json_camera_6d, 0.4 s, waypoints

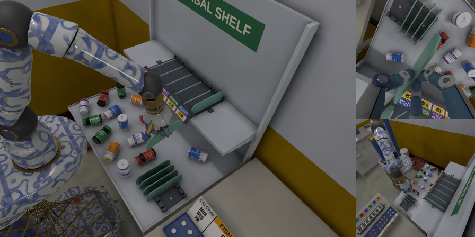R -59 47 890, 7 54 84, -67 -60 44, 0, tips 0 -10 146, 6 4 145, -5 4 146. Base. Camera 1728, 5 -65 -76
{"arm": {"position": [-0.059, 0.047, 0.890], "rotation": [-0.743, 0.589, -0.318, -0.666, -0.599, 0.444], "gripper": 0.000, "thumb": [0.000, -0.010, 0.146], "index": [0.006, 0.004, 0.145], "middle": [-0.005, 0.004, 0.146]}, "base": [0.000, 0.000, 0.000]}

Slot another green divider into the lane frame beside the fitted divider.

{"arm": {"position": [-0.011, -0.076, 0.939], "rotation": [-0.753, 0.572, -0.324, -0.655, -0.606, 0.452], "gripper": 0.007, "thumb": [0.000, 0.006, 0.137], "index": [-0.011, -0.006, 0.133], "middle": [0.013, -0.008, 0.133]}, "base": [0.000, 0.000, 0.000]}
